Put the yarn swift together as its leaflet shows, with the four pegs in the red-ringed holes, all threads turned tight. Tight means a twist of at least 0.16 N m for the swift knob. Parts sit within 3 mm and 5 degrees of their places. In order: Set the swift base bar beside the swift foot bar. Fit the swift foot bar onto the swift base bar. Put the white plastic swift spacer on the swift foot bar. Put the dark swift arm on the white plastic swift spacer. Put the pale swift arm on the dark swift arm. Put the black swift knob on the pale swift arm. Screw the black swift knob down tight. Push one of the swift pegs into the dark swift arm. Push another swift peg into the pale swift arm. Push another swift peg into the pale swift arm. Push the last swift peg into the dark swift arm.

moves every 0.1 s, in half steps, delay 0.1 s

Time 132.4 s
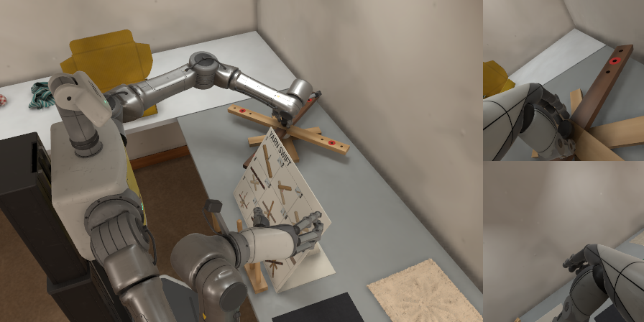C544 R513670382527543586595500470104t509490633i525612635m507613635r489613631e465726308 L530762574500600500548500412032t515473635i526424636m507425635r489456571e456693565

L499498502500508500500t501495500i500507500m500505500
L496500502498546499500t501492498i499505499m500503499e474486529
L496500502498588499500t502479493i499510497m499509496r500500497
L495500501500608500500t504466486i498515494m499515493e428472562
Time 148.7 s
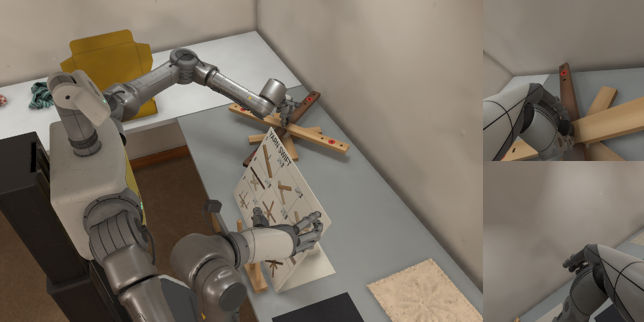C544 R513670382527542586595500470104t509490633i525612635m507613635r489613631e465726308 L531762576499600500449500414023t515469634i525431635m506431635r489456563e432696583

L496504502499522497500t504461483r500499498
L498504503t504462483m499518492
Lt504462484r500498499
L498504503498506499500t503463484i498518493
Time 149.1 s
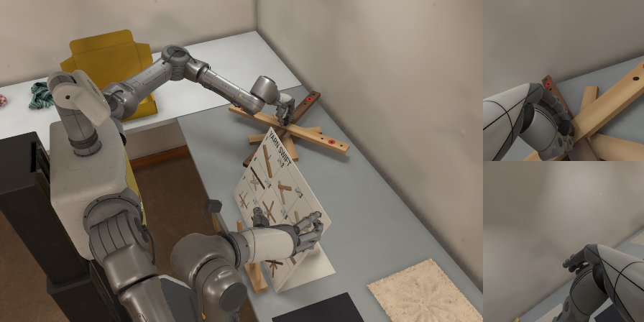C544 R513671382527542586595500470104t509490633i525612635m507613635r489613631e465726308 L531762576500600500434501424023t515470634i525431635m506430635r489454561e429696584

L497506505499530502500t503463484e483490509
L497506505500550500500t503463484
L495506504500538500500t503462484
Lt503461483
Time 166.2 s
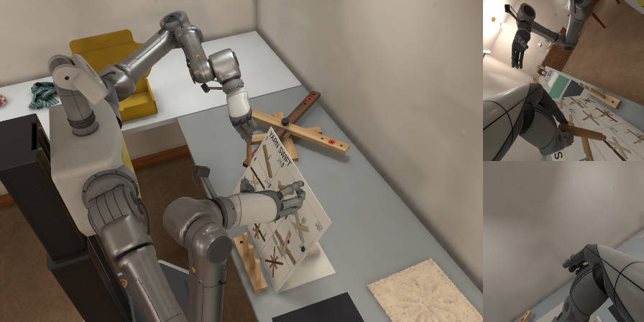C544 R507670404526542587596500471104t509490633i525612635m507613635r489613631e460726329 L496705494534594492490512599003t516463634i517436635m507452568r489454560e432667597

L531456599502476504500t501490497
L538472600503474502500t501490497
L541486602504474500500t500490497
L547500604503474499500t500490497
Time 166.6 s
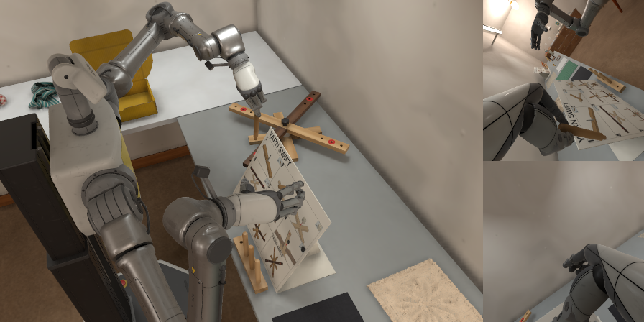C544 R507671404526542587596500471104t509490633i525612635m507613635r489613631e459727329 L504699515533594500472510596003t516463634i517436635m507452568r489454560e422663602

L549512600503476499500t500490497
L551520597504476498500t500490497
L550524596504474498500t500490497e489510507
L551526597503474495500t500490497e489510507
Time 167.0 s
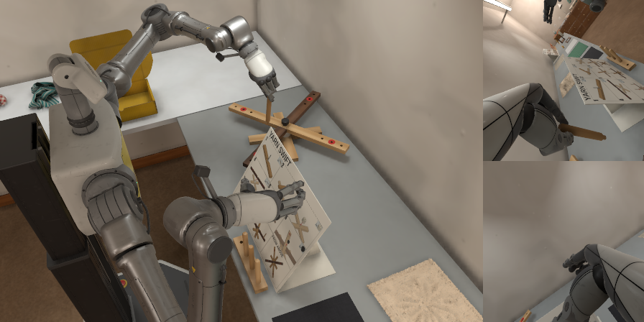C544 R507670404526543587596500471104t509490633i525612635m507613635r489613631e459726329 L514702534533594506458509590003t516463634i517436635m507452568r489454560e418666604

L551526597503474495500t500490497
L551526594502476497500t500490497
L552528595504476498500t500490497
L552526595505474496500t500490497
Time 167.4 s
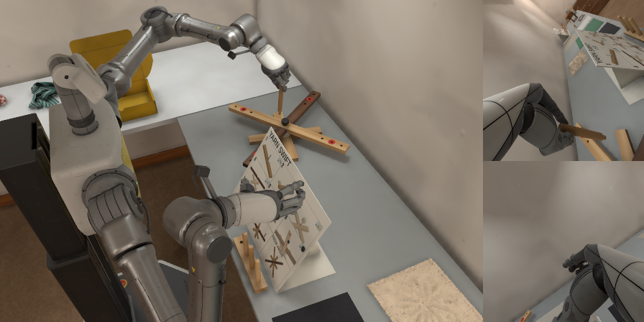C544 R507670404526543587596500471104t509490633i525612635m507613635r489613631e459726329 L527708557532594514441509580003t516463634i517436635m507452568r489454560e417670605

L552526595505474496500t500490497
L552526595503476495500t500490497
L552526595503476495500t500490497e524518491
L551526594505474496500t500490497e529512487
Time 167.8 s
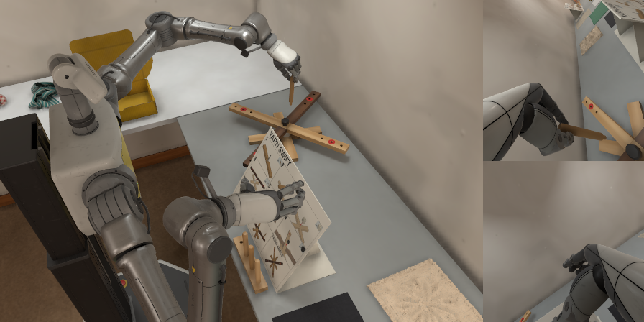C544 R507670404526543587596500471104t509490633i525612635m507613635r489613631e459726329 L539714578531593521427509568003t516463634i517436635m507452568r489454560e421674605

L553526593505474496500t500490497
L553526593505476496500t500490497
L553526593505476496500t500490497
L553528593505474496500t500490497
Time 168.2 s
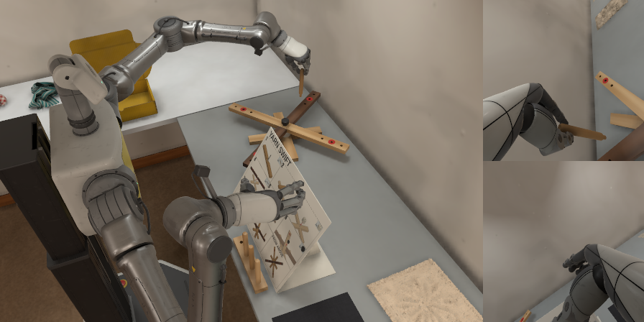C544 R507670404526543587596500471104t509490633i525612635m507613635r489613631e460726329 L551720599528592528416509554003t516463634i517436635m507452568r489454560e429677601

L551534589505476496500t500490497
L541554574505480496500t500490497
L531570556502484497500t500490497
L516564531502490497500t500490497e532534478
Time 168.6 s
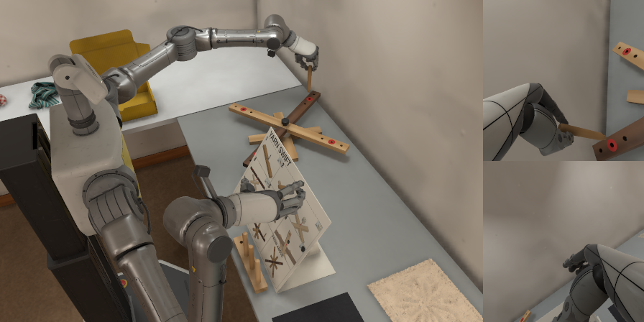C544 R507671404526543587596500471104t509490633i525612635m507613635r489613631e460726329 L560731615524591533409509541003t516463634i517436635m507452568r489454560e439685594

L505548510t500490497
L500524500t500490497
Lt500490497
Lt500490497
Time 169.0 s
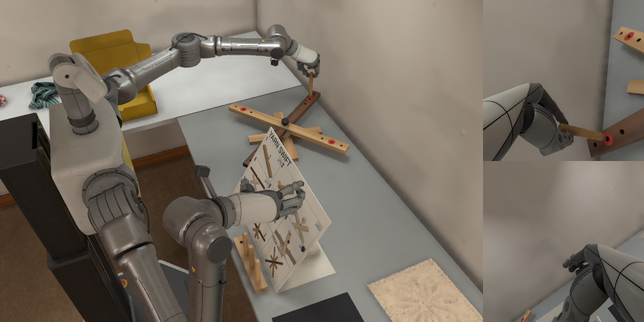C544 R507670404526543587596500471104t509490633i525612635m507613635r489613631e459727329 L561738617524591534409510539003t516463634i517436635m507452568r489454560e441688593

Lt500490497
Lt500490497
Lt500490497
L495498497t500490497
Lt500490497
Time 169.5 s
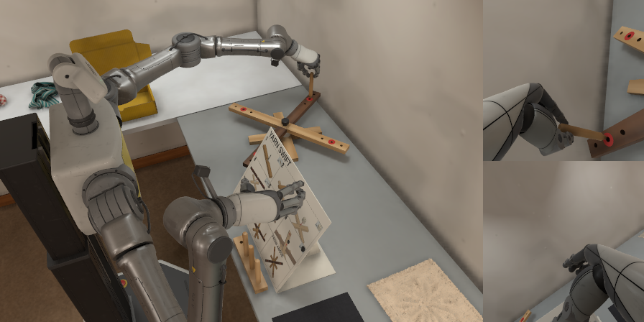C544 R507670404526543587596500471104t509490633i525612635m507613635r489613631e459726329 L561738617525591534409510539003t516463634i517436635m507452568r489454560e440688593

Lt500490497
Lt499490497
Lt499490497
L496496500t499489497
Lt499489497
L493498500t499489497
L492500502t499489497
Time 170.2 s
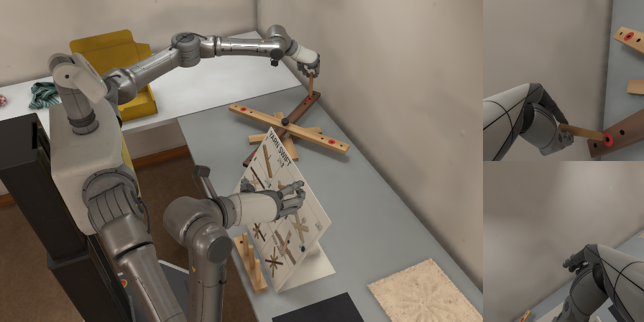C544 R507670404526543587596500471104t509490633i525612635m507613635r489613631e459726329 L561737617525591534409510539003t516463634i517436635m507452568r489454560e440688593

L491502504t499490497
L493504503t499489497
L500510504t499489497
L502516504t499489497
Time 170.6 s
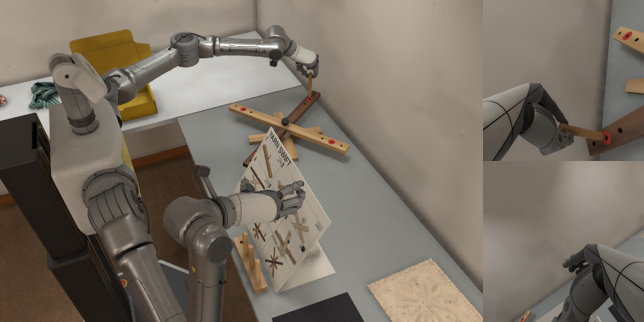C544 R507670404526543587596500471104t509490633i525612635m507613635r489613631e459726329 L560738617525591534409510539003t516463634i517436635m507452568r489454560e439688594

L498520499t499489497
L495516497t499489497
Lt499490497
L496500500t499489497
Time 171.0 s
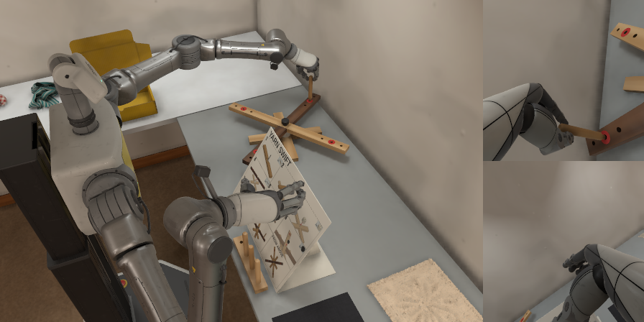C544 R507670404526543587596500471104t509490633i525612635m507613635r489613631e459726329 L560742617525591534409510539003t516463634i517436635m507452568r489454560e440691593

Lt499489497
Lt499489496
L497496501t499489496
L497490501t499490496
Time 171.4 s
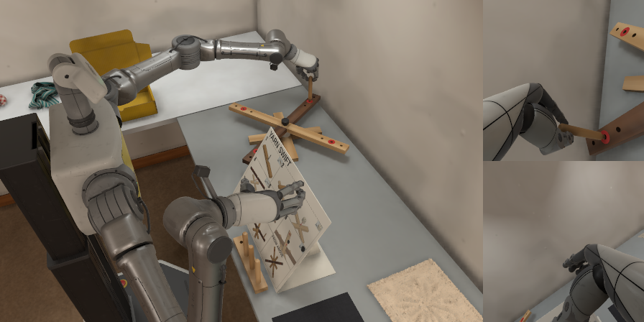C544 R507670404526543587596500471104t509490633i525612635m507613635r489613631e459726329 L560742617525591534409510539003t516463634i517436635m507452568r489454560e440691593

L497484501t499490497
L496478500t499490497
L496478500t499489497
L496480500t499489497
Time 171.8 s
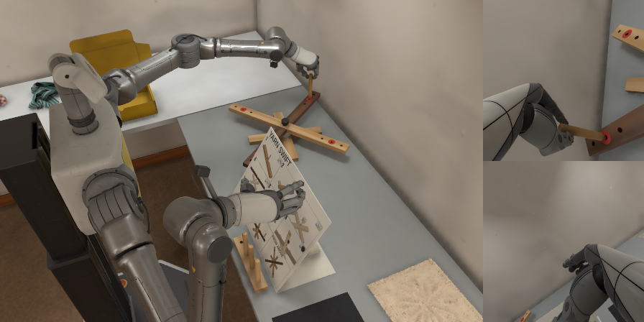C544 R507670404526543587596500471104t509490633i525612635m507613635r489613631e459726329 L560738618525591534409510539003t516463634i517436635m507452568r489454560e440689593

L497486501t499489497
Lt499489497
Lt499489497
L497498498t499489497
Lt499489497
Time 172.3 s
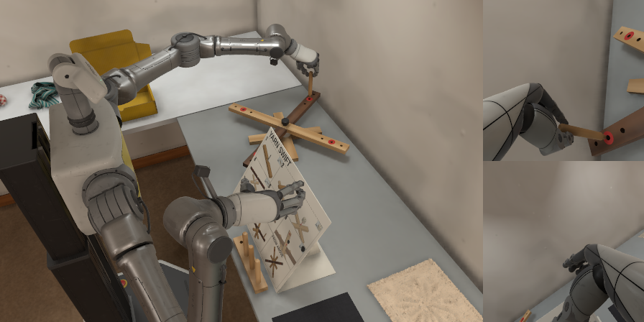C544 R507670404526543587596500471104t509490633i525612635m507613635r489613631e459726329 L560737618525591534409510539003t516463634i517436635m507452568r489454560e440688593

Lt499489497
L494500499t499489497
L490504497t499489497
L491508499498500499500t499489497
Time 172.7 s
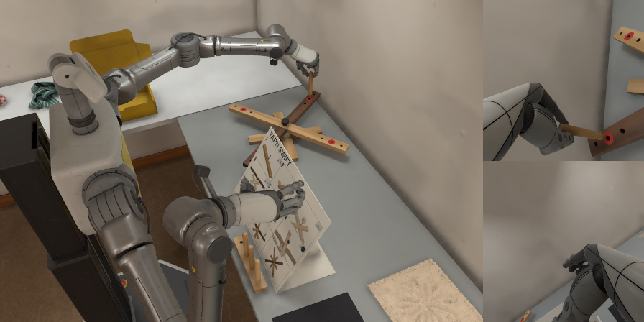C544 R507670404526543587596500471104t509490633i525612635m507613635r489613631e459726329 L560737617525591534409510539003t516463634i517436635m507452568r489454560e439688594

L496510502t499489496
L502510501t499489496
L505510503t499489496
L503508502t498489497
